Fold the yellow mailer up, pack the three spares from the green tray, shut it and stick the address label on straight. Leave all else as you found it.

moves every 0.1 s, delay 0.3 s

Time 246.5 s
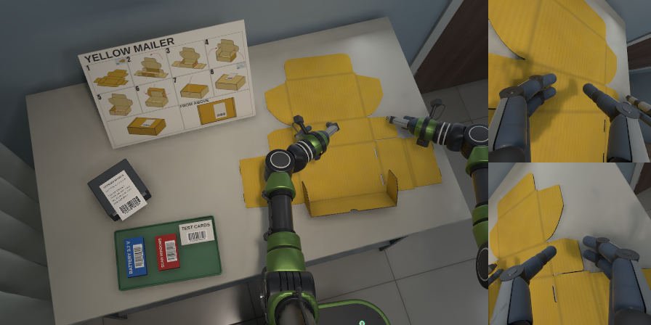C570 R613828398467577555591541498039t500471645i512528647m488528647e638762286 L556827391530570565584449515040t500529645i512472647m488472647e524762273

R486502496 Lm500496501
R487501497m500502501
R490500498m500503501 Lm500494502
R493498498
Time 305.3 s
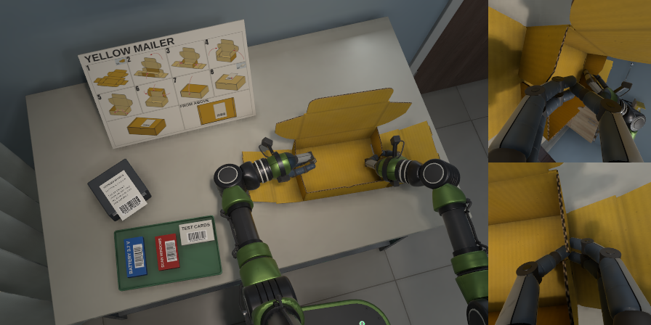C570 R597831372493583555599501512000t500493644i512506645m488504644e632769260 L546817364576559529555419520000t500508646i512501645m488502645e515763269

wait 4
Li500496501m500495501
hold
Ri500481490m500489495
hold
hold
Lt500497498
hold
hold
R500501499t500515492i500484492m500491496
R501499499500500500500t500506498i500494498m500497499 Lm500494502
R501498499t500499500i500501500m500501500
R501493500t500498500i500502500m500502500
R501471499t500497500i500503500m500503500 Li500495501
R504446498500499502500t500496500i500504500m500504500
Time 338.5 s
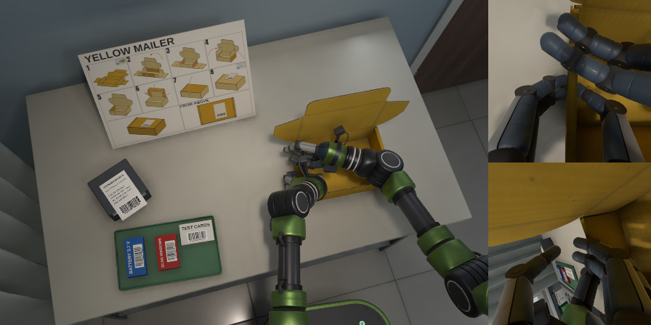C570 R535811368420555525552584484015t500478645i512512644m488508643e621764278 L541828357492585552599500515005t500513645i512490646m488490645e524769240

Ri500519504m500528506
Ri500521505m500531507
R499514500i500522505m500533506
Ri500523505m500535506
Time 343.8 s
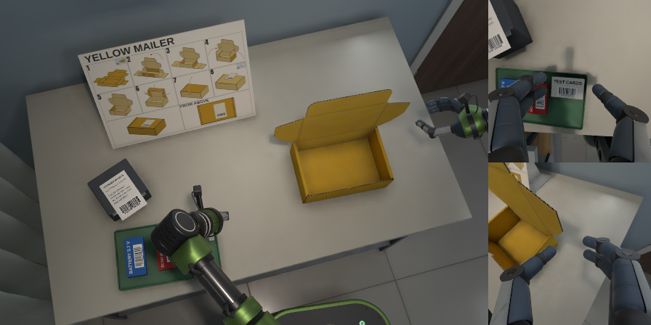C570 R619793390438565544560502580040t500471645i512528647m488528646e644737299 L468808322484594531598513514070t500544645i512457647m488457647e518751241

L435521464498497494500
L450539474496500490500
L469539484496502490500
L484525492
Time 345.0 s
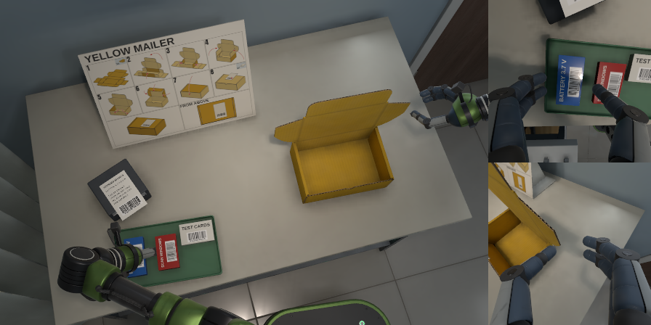C570 R617791393437564543557501582040t500471645i512528647m488528646e644736301 L431820304496597524599500515070t500544645i512457647m488457647e491744252

L502529500t500495500m500505500
L501528500t500495500i500505500m500505500
L501520500t500495500i500505500m500505500
L501512499t500495500i500505500m500505500
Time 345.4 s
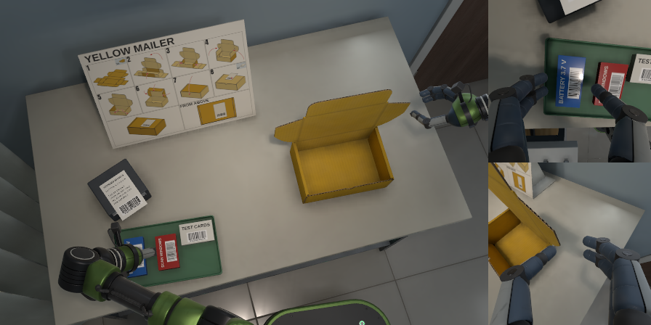C570 R617791393437564543557501582040t500471645i512528647m488528646e644736301 L431824304497597524599499515062t500540645i512461647m488461647e489743253

Lt500495500i500505500m500505500
Lt500495500i500505500m500505500
Lt500495500i500506500m500505500
L501498499t500500499i500501500m500501500
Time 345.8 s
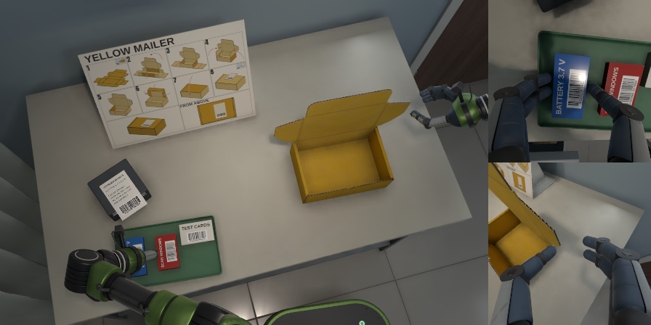C570 R617791393437564543557501582040t500471645i512528647m488528646e644736301 L431831305497597524599499515052t500535645i512466647m488466647e487742254

L501487499t500495499i500504499m500504499
L501472500500500501500t500490498i500508498m500507498
L502452501500498504500t500485497i500511498m500510498
L507438503500496508500i500510498
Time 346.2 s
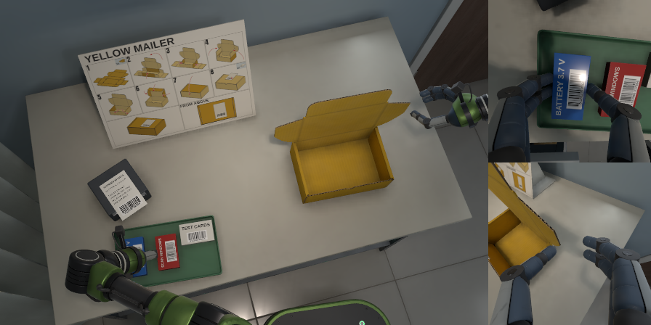C570 R617791393437564543557501582040t500471645i512528647m488528646e644736301 L432830305497597524599500515048t500533645i512468647m488468647e488742253

L523437510500495510500i500511498m500511498
L542445520500496509500
L559463531497499505500
L569480538495502501500
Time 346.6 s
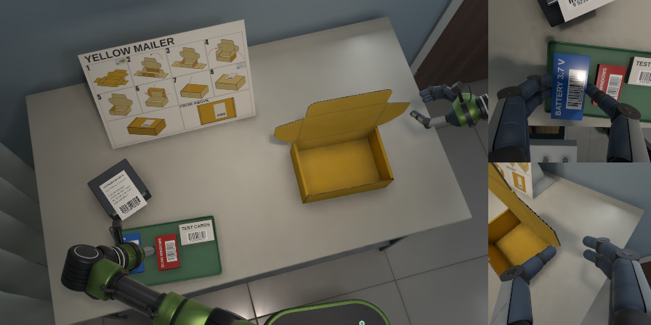C570 R617791393437565543557501582040t500471645i512528647m488528646e644736301 L433814306489596524598506519045t500531645i512469647m488469646e498747249

L574492542494504499500
L575498543495504499500
L576499543497502501500
L577499542
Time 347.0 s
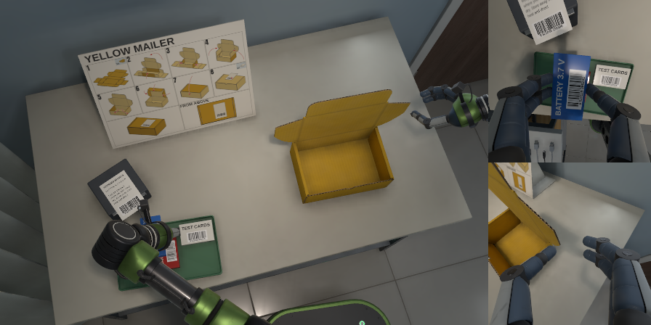C570 R617791393437564543557501582040t500471645i512528647m488528646e644736301 L453805316485597520598511518045t500531645i512469647m488469646e511750247

L578499542500500502500
L578500541501499501500
L577500542502499501500
L577500542503499500500
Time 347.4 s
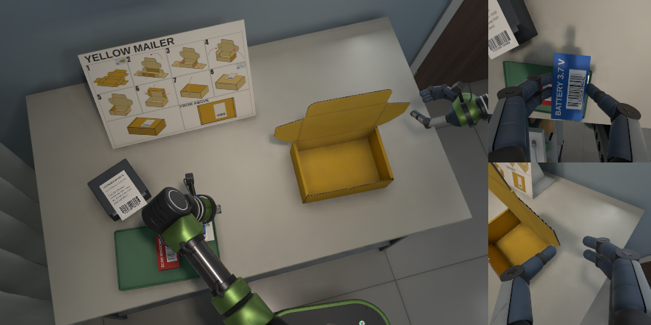C570 R617791393437564543557501582040t500471645i512528647m488528646e644736301 L477805329484597517598514516045t500531645i512469647m488469646e517751245

L577500542504499499500
L577500542
L577500541504499497500
L578500538504499496500
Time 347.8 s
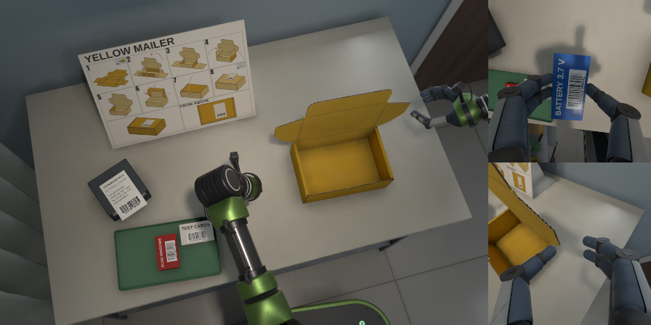C570 R617791393437564543557501582040t500471645i512528647m488528646e644736301 L502805342482597518597515517045t500531645i512469647m488469646e521751247

L580501533504499495500
L582501528503500495500
L584502523503500494500
L585502520503500493500
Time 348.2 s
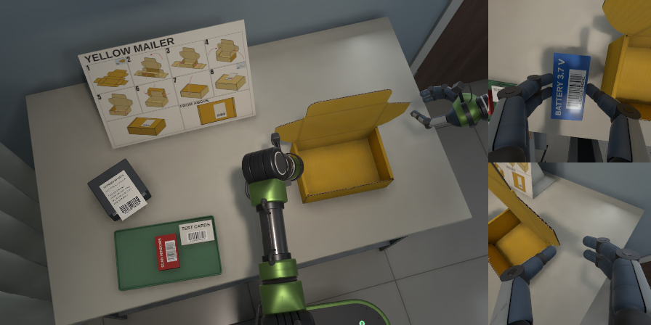C570 R617791393437564543557501582040t500471645i512528647m488528646e644736301 L527805355484597521597512519045t500531645i512469647m488469646e523750253

L585503518503500492500
L581503516502501492500
L559502511
L533501506
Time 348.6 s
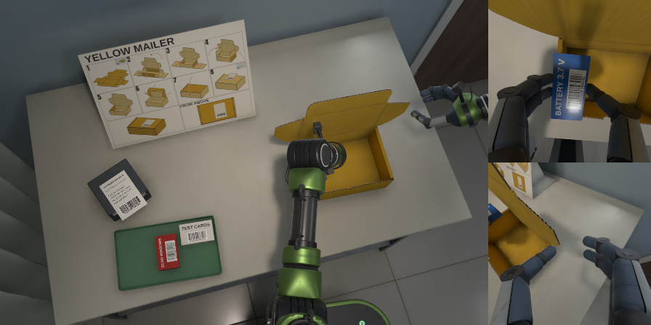C570 R617791393437564543557501582040t500471645i512528647m488528646e644736301 L554806361490597523598505520045t500531645i512469647m488469646e528748259

L512500502
hold
hold
hold
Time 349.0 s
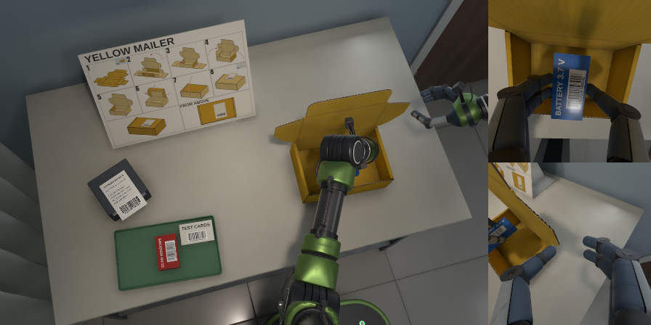C570 R617791393437564543557501582040t500471645i512528647m488528646e644736301 L569807364495597524598501519045t500531645i512469647m488469646e531747264

hold
hold
L499499499
hold
hold
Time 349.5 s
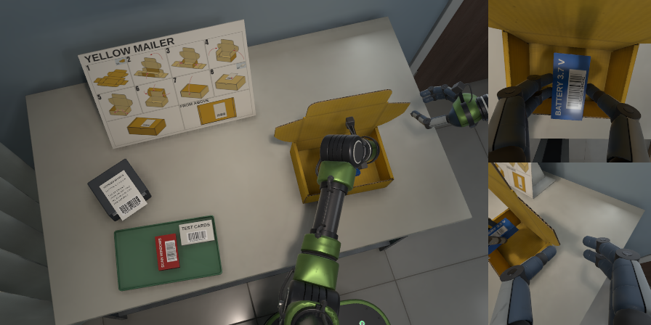C570 R617791393437564543557501582040t500471645i512528647m488528646e644736301 L569807364495597524598500519045t500531645i512469647m488469646e531747264

L499517499
L499536500
L499551500
L499555500
L499548498
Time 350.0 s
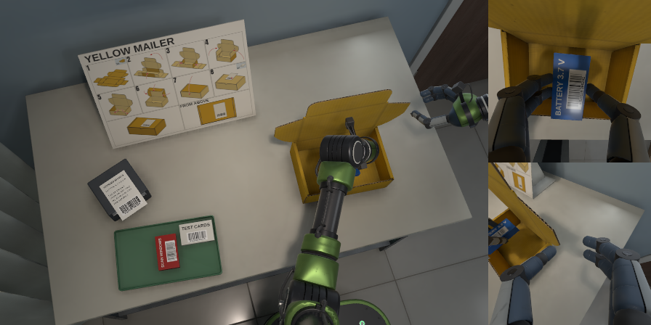C570 R617791393437564543557501582040t500471645i512528647m488528646e644736301 L569811364495597524598500519045t500531645i512469647m488469646e532747264

L499538498
L499523498
hold
hold
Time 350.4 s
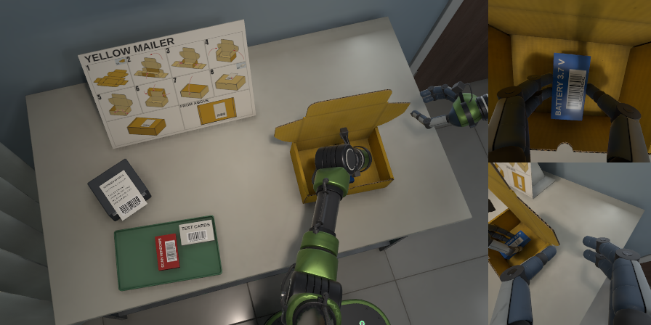C570 R617791393437564543557501582040t500471645i512528647m488528646e644736301 L569828364495597524598500519045t500531645i512469647m488469646e533745268

hold
hold
L499500499t500490498i500509498m500508498
L500501499t500497500i500503500m500503500
L500500499t500501500i500499500m500499500
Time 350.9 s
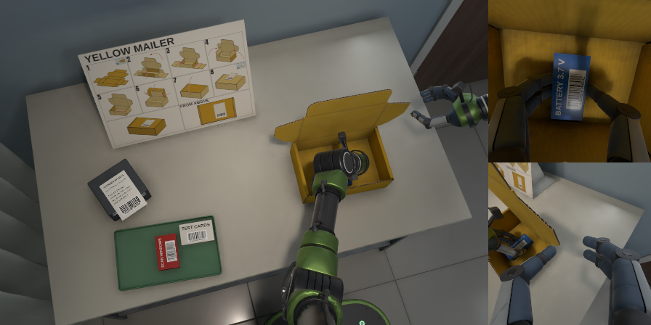C570 R617791393437564543557501582040t500471645i512528647m488528646e644736301 L569831364495597524598500519045t500531645i512469647m488469646e533745270

L500494499t500502500i500498500m500498500
L499469499t500503500i500497500m500497500
L496444498t500504500i500496500m500496500
L482429495500499502500t500512500i500489500m500489500
L465433490499499504500t500512500i500488500m500488500
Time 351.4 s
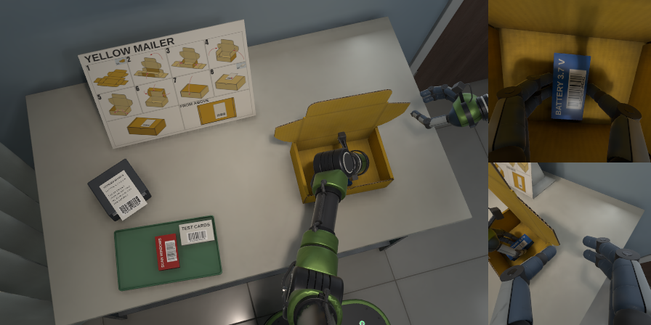C570 R617791393437564543557501582040t500471645i512528647m488528646e644736301 L569830364495597524598500519049t500533645i512467647m488467647e533745269

L442452485497499506500
L426473482496500506500
L415490480496500506500t500502500
L411498478496500505500
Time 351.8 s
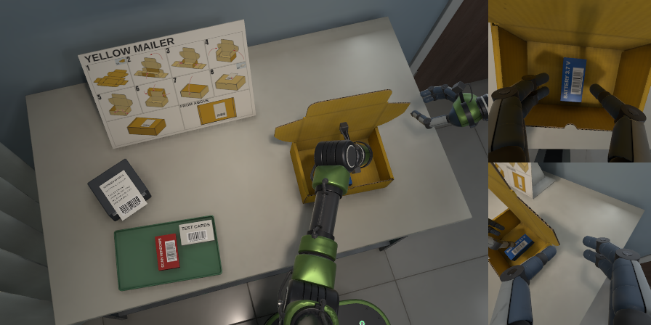C570 R617791393437564543557501582040t500471645i512528647m488528646e644736301 L563810363494597524598502519070t500544646i512457647m488457647e529748261

L412500472496501505500
L414501465496501504500
L418501457496501503500
L420502452496501502500
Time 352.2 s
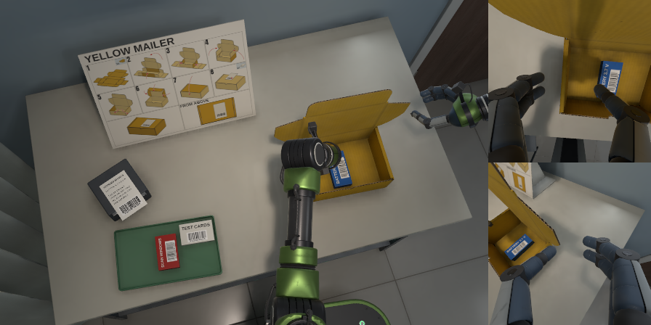C570 R617791393437564543557501582040t500471645i512528647m488528646e644736301 L537806358488597520598508519075t500547646i512454647m488454647e524749255

L422502449496501501500
L422503448496501500500
L423503448497501499500
L423503448497501498500
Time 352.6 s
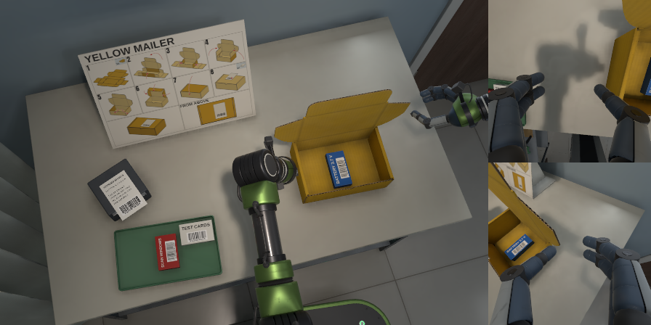C570 R617791393437564543557501582040t500471645i512528647m488528646e644736301 L511806346486597517598511517076t500547646i512454647m488454647e521751248

L423503447498500497500
L422503447499500497500
L423504447502498498500
L425509449504497499500
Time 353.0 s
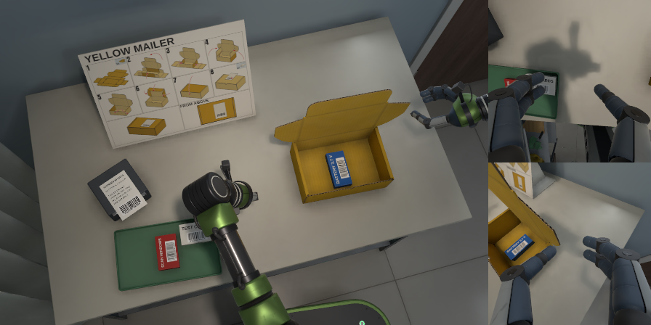C570 R617791393437564543557501582040t500471645i512528647m488528646e644736301 L486807330488598515598510515076t500547646i512454647m488454647e519751244

L437527456503498496500
L451544466500502493500
L471541479498503493500
L485526489
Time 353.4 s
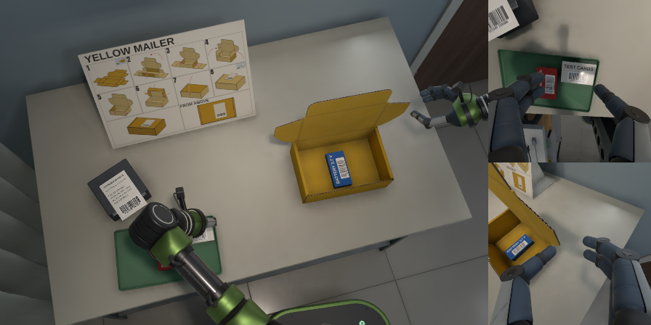C570 R617791393437564543557501582040t500471645i512528647m488528646e644736301 L462808315490598517598507517076t500547646i512454647m488454647e513750245

hold
hold
L501499498500500500500
L501499499
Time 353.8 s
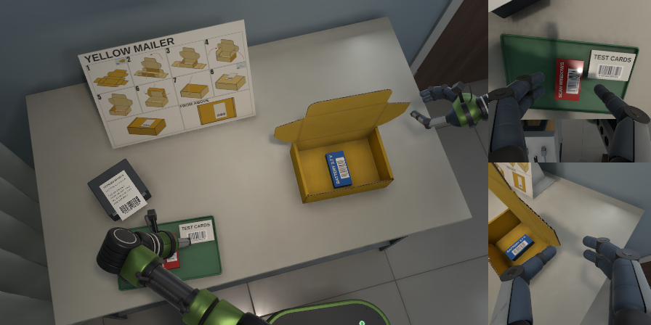C570 R617791393437565543557501582040t500471645i512528647m488528646e644736301 L452820309498599516599500515076t500547646i512454647m488454647e505749249

hold
L500506499t500495500i500504500m500505500
L501518499
L502527498t500495500m500505500
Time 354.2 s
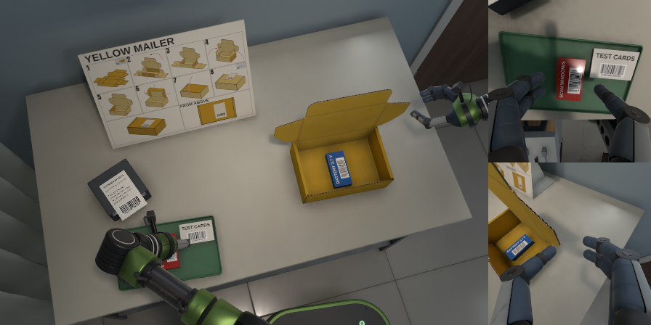C570 R617791393437564543557501582040t500471645i512528647m488528646e644736301 L452820308498599516599500515076t500547646i512454647m488454647e505749249

L502530498t500495500i500505500m500505500
L502525498t500495500m500505500
L501517499t500495500i500505500m500505500
Lt500495500i500505500m500505500
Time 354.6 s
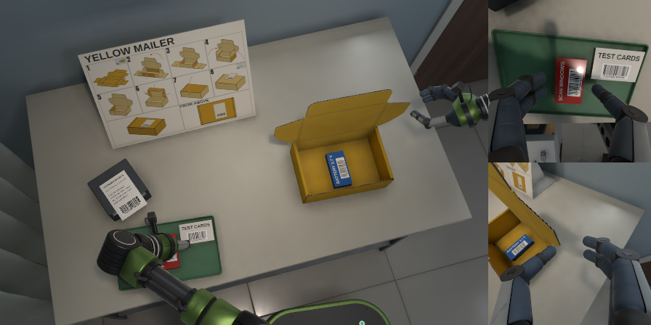C570 R617791393437564543557501582040t500471645i512528647m488528646e644736301 L452826308498599516599500515067t500542646i512458647m488459647e504748250

Lt500495500i500505500m500505500
Lt500495500i500505500m500505500
Lt500495500i500506500m500505500
Lt500500499i500501500m500505500
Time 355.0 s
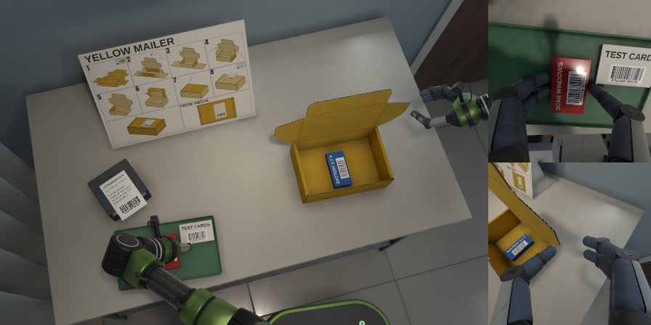C570 R617791393437564543557501582040t500471645i512528647m488528646e644736301 L452831308498599516599500515056t500536646i512463647m488464647e503748250

Lt500495499i500504499m500504500
L501492499t500490498i500508498m500507499
L501477499t500485497i500511498m500510499
L503456500501498502500m500510498
L506436502502495507500t500486497i500511498m500511498
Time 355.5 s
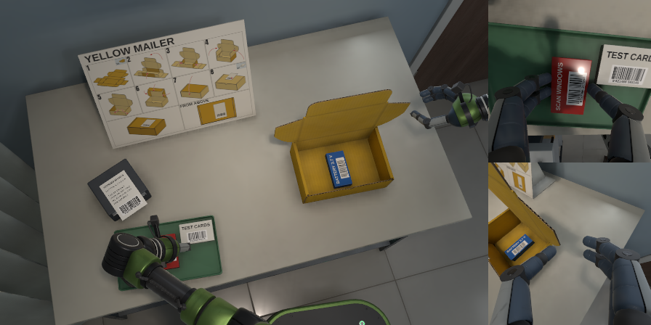C570 R617791393437564543557501582040t500471645i512528647m488528646e644736301 L452831308497599515599500515051t500534645i512466647m488466647e503748250

L520433510502495509500
L539442523499498507500i500512498
L557461537497501503500
L568479546495503500500
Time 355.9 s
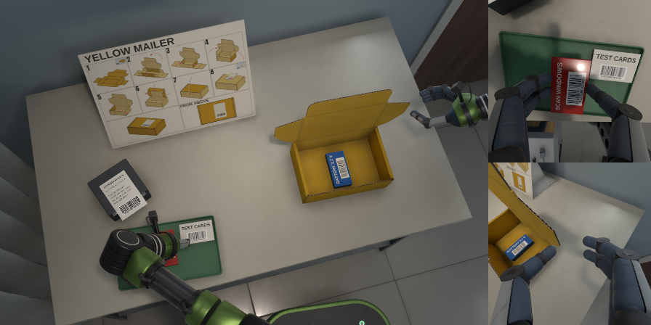C570 R617791393437564543557501582040t500471645i512528647m488528646e644736301 L453815309492598517598505519050t500533645i512466647m488466647e510750246

L573491549495503500500
L575497550497502501500
L577498550499500501500
L577499550501499501500
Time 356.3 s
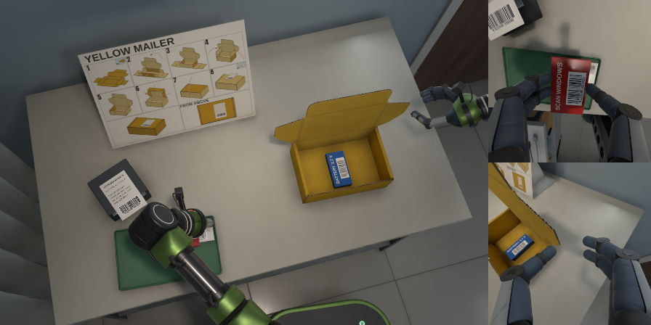C570 R617791393437564543557501582040t500471645i512528647m488528646e644736301 L473805322489599512598509517050t500533645i512466647m488466647e517751245

L578498550
L577499550502499500500
L578499550503499499500
L578500548503499498500
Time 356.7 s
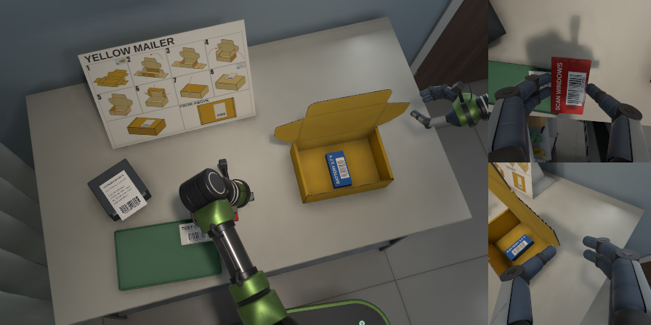C570 R617791393437564543557501582040t500471645i512528647m488528646e644736301 L497805337487598511598512517050t500533645i512466647m488466647e519750247

L580500544503499497500
L583501537503499496500
L586501530503499495500
L588502524503500494500
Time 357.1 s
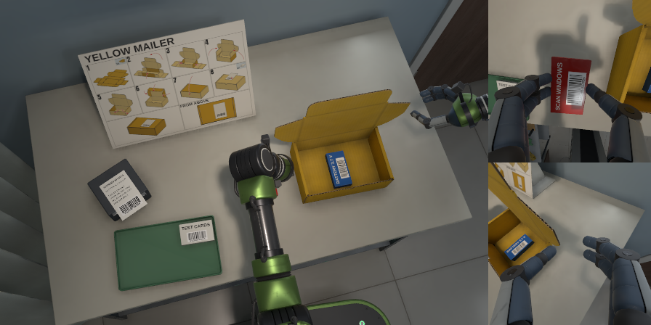C570 R617791393437564543557501582040t500471645i512528647m488528646e644736301 L522805352487598513598511518050t500533645i512466647m488466647e522749256

L588502521502500493500
L589503519502500493500
L574503515502500494500
L548502509
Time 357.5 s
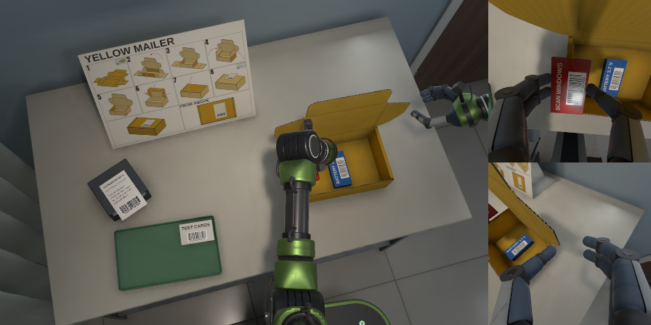C570 R617791393437564543557501582040t500471645i512528647m488528646e644736301 L550806361492599515598505519050t500533645i512466647m488466647e527747263

hold
L507499500
L501499499500500499500
hold
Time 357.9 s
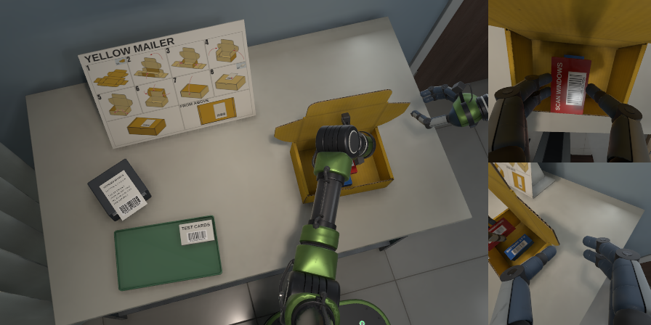C570 R617791393437564543557501582040t500471645i512528647m488528646e644736301 L569807364496599516598501519050t500533645i512466647m488466647e532745268

hold
L500515499
L500530499
L499543499
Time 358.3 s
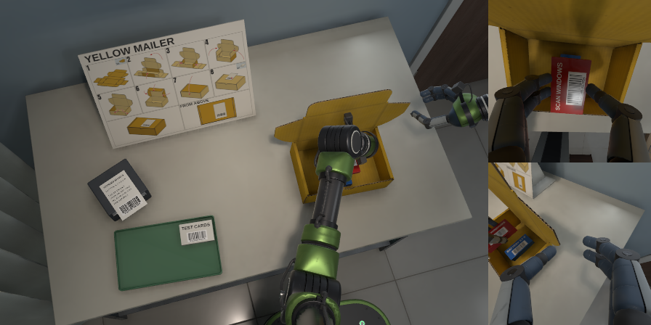C570 R617791393437564543557501582040t500471645i512528647m488528646e644736301 L569807364497599516598500519050t500533645i512466647m488466647e532745268

L499546499
L499539499
L499530499
L499517499
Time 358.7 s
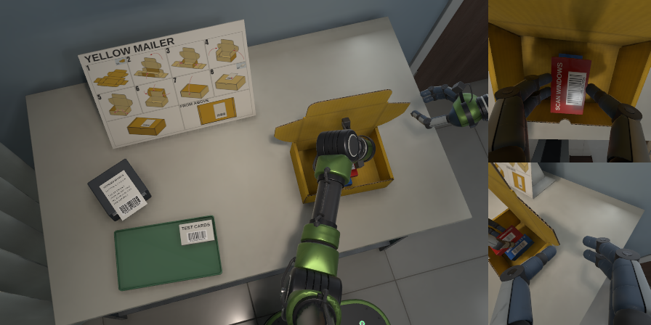C570 R617791393437564543557501582040t500471645i512528647m488528646e644736301 L569818365497599515598500519050t500533645i512466647m488466647e533744270

hold
hold
hold
hold
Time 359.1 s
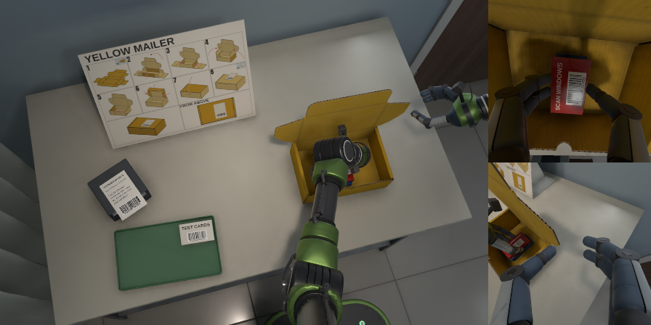C570 R617791393437564543557501582040t500471645i512528647m488528646e644736301 L569826365497599515598500519050t500533645i512466647m488466647e533743273

L500500499t500493499i500506499m500506499
Lt500501500i500501500m500501500
Lt500502500i500498500m500498500
L499494498t500502500i500497500m500497500
L497470498t500503500i500496500m500496500
L491445497t500508500i500492500m500492500
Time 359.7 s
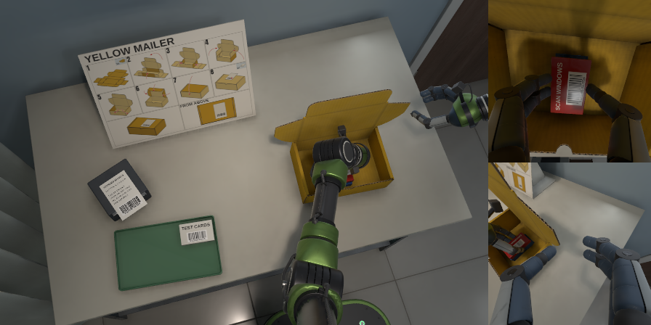C570 R617791393437564543557501582040t500471645i512528647m488528646e644736301 L569826365497599516598500519052t500534645i512466647m488466647e533743273

L472437493500500502500t500516500i500485500m500485500
L449447487499500503500t500523500i500479500m500478500
L428467482498500504500t500521500i500480500m500480500
L416484480497500505500
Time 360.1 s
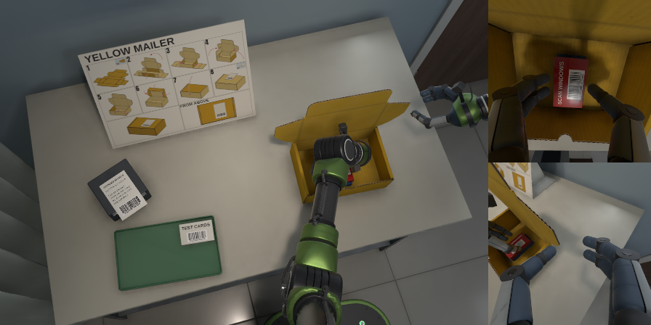C570 R617791393437564543557501582040t500471645i512528647m488528646e644736301 L568816365497599516598500519063t500540645i512460647m488460647e531745268

L411495477497501504500i500494499
L410500473497501504500
L412501466
L415502459497501502500
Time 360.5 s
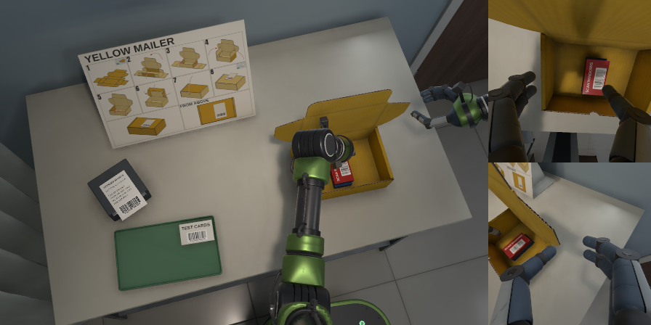C570 R617791393437564543557501582040t500471645i512528647m488528646e644736301 L547806360493599515598504519106t500562646i512439647m488439647e525748261

L418502453
L420503449498501500500
L421504447498501499500
L421504447499501499500
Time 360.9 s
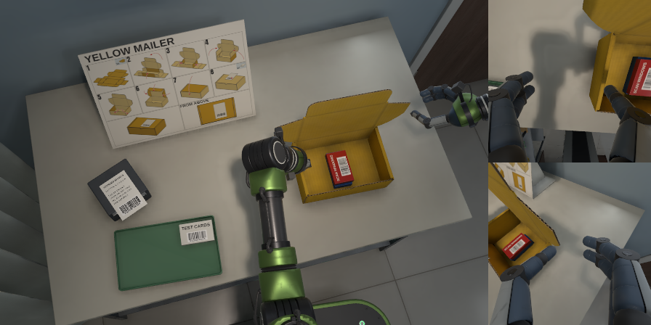C570 R617791393437564543557501582040t500471645i512528647m488528646e644736301 L519806350491599512598506518108t500563645i512438646m488438647e520750254

L421505447499501498500
L423510449500501497500
L435528457500501496500
L451545467501501496500
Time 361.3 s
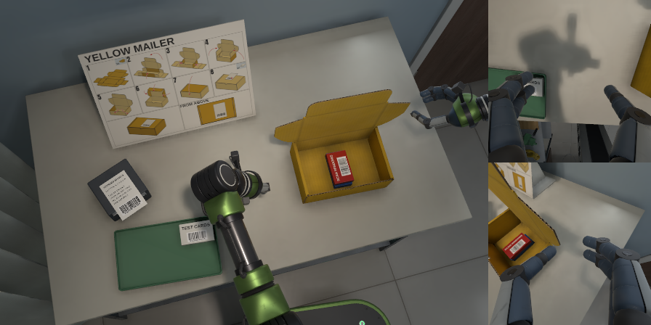C570 R617791393437564543557501582040t500471645i512528647m488528646e644736301 L493807335493599512598505516108t500563645i512438646m488438647e518750248

L471542479501501497500
L486527488
hold
hold
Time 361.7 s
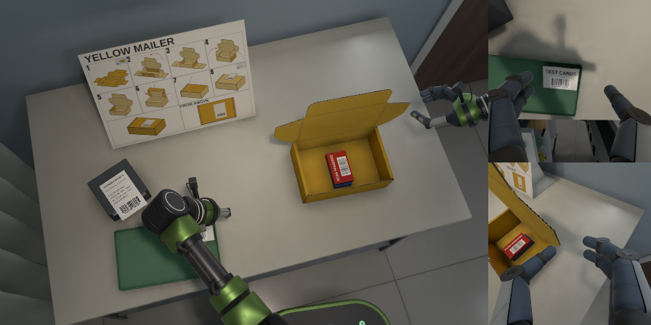C570 R617791393437564543557501582040t500471645i512528647m488528646e644736301 L473816323498599512599500515108t500563645i512438646m488438647e513750249

hold
hold
hold
L500510499
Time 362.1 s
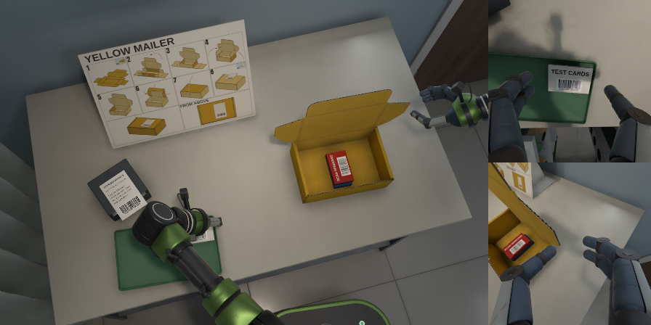C570 R617791393437564543557501582040t500471645i512528647m488528646e644736301 L471820321498599513599500515108t500563645i512438646m488438647e512750249

L501519499
L501525499
L501523499
L498517499500500500500
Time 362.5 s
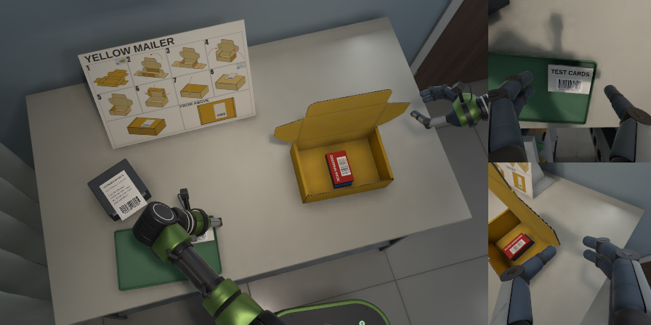C570 R617791393437564543557501582040t500471645i512528647m488528646e644736301 L471823321498599513599500515108t500563645i512438646m488438647e512750249

L495510498
L490504497
L485501496
L481500496
